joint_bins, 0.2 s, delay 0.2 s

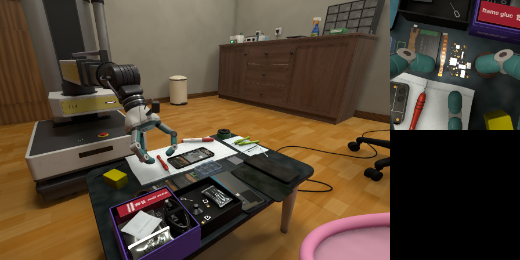R joints -7 48 79 1 -55 117, 753 96 351, 57 9 -82, -25 -93 -28, 50, tips 0 -33 134, 29 17 133, -28 17 133. Torso joints 72. Camera 1163 -73 599, -77 54 -35, 58 82 0

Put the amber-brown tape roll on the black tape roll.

132 130 130 127 127 137 89 128 128 128 128 128 128 128 128 128 128
